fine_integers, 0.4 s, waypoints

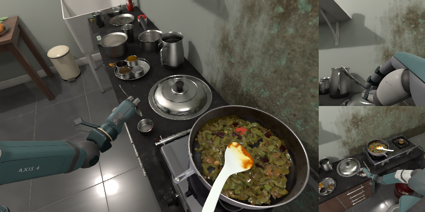R 172 651 115, -22 87 -43, 65 46 60, 0, tips 15 40 123, 21 53 125, 4 52 124. Camera 482 286 589, -32 58 -74, 92 38 -10
17169,65125,11481,-6708,-21750,-12229,0,1549,3971,12346,2077,5296,12469,443,5239,12389

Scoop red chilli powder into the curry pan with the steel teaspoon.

18461,62191,11627,-5996,-19250,-14524,38,1650,5038,11990,2014,4404,12105,483,4743,12122
